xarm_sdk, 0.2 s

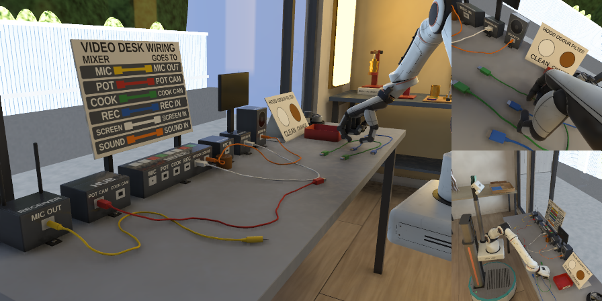R 545 -442 21, -1 15 -99, 100 9 0, 13, tips 25 42 155, 24 92 157, 9 62 105, -14 57 94, -31 55 84. Base. Camera -90 999 372, 65 -72 -25, -74 -67 0
arm.set_servo_cartesian([544.9, -441.9, 21.0, 180.0, -8.8, 94.9])
arm.set_gripper_position(83)
arm.move_thumb(24.6, 42.0, 154.8)
arm.move_index(24.4, 91.6, 156.8)
arm.move_middle(9.1, 61.7, 105.4)
arm.move_ring(-13.8, 57.5, 93.7)
arm.move_little(-30.6, 55.5, 84.3)
base.move(0.0, 0.0, 0.0)

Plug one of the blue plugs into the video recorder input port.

arm.set_servo_cartesian([543.1, -426.9, 5.8, 180.2, -6.3, 95.6])
arm.move_thumb(24.2, 42.2, 154.8)
arm.move_index(24.2, 91.5, 156.5)
arm.move_middle(8.3, 62.3, 105.2)
arm.move_ring(-13.8, 57.5, 93.5)
arm.move_little(-30.1, 55.5, 83.6)
